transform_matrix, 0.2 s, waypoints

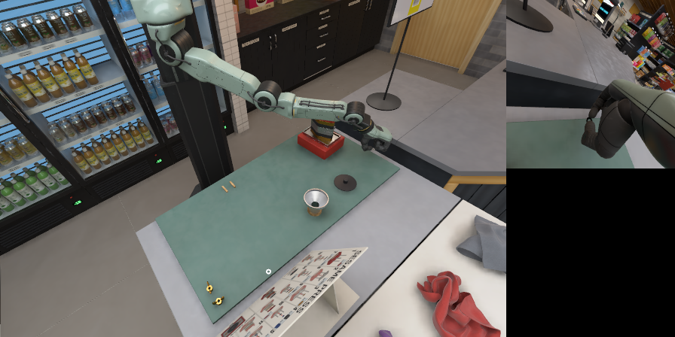R 478 723 881, 1 4 -100, 24 97 4, 1, tips 22 40 129, 24 68 131, 8 53 79, -14 50 70. Base. Camera 1157 56 1685, -68 12 -72, 27 96 -10
matrix: -0.972 0.237 0.012 0.478 0.237 0.971 0.039 0.723 -0.002 0.040 -0.999 0.881; gripper: 0.001; thumb: 0.022 0.040 0.129; index: 0.024 0.068 0.131; middle: 0.008 0.053 0.079; ring: -0.014 0.050 0.070
base: 0.000 0.000 0.000

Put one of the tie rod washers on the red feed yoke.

matrix: -0.971 0.237 0.012 0.478 0.237 0.971 0.038 0.723 -0.002 0.040 -0.999 0.905; gripper: 0.000; thumb: 0.022 0.043 0.128; index: 0.024 0.065 0.130; middle: 0.008 0.053 0.081; ring: -0.014 0.050 0.072
